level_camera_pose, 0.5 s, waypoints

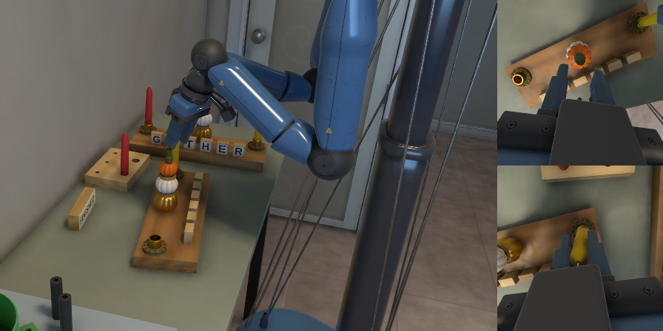R -121 648 1390, -30 95 2, 7 0 100, 20. L -101 574 1210, -26 95 18, 57 0 82, 31. Base. Camera 803, 5 46 89, 99 -11 0
R470662598470595502507500600020 L475644553474595518557500582031 B500500500

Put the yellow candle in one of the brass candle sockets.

R470667598471596502507500600009 L474644553474595518557500582031 B499500500
